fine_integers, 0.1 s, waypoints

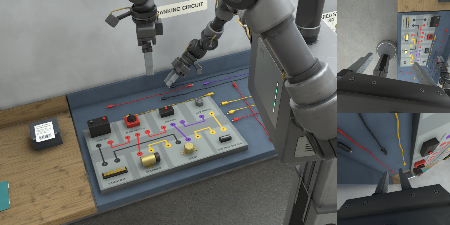R 366 -667 105, 71 21 -67, -16 98 15, 28. L 450 -80 590, 0 0 -100, 0 -100 0, 110. Base. Camera 454 837 1135, -4 -78 -63, -99 10 -5
36560,-66717,10511,-1105,23151,2497,2809,44967,-8044,59013,-31412,-2,9,11000,0,0,0

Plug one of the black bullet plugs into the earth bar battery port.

36011,-68002,5089,-2823,22583,1397,2809,44971,-8061,59005,-31407,-3,13,11000,-14,0,-3
